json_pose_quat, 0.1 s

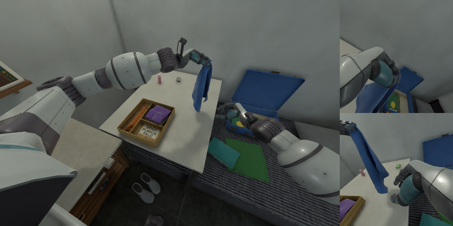R 705 -79 175, 14 75 -65, 99 -10 9, 34, tips 22 31 154, 29 85 155, 6 85 154. L 823 70 406, 31 -89 -34, -94 -33 0, 0, tips 18 -48 153, 30 -63 154, 4 -63 156. Base. Head 22 49. Camera 173 29 689, 61 25 -75, 37 -93 0
{"right": {"position": [0.705, -0.079, 0.175], "rotation": [0.248, -0.661, -0.622, -0.339], "gripper": 0.034, "thumb": [0.022, 0.031, 0.154], "index": [0.029, 0.085, 0.155], "middle": [0.006, 0.085, 0.154]}, "left": {"position": [0.823, 0.070, 0.406], "rotation": [0.333, 0.669, -0.472, 0.468], "gripper": 0.000, "thumb": [0.018, -0.048, 0.153], "index": [0.030, -0.063, 0.154], "middle": [0.004, -0.063, 0.156]}, "base": [0.000, 0.000, 0.000], "head": [0.383, 0.849]}

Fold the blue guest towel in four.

{"right": {"middle": [0.006, 0.086, 0.154]}, "left": {"position": [0.823, 0.070, 0.407], "thumb": [0.025, -0.077, 0.141], "index": [0.029, -0.044, 0.145], "middle": [0.007, -0.050, 0.149]}}
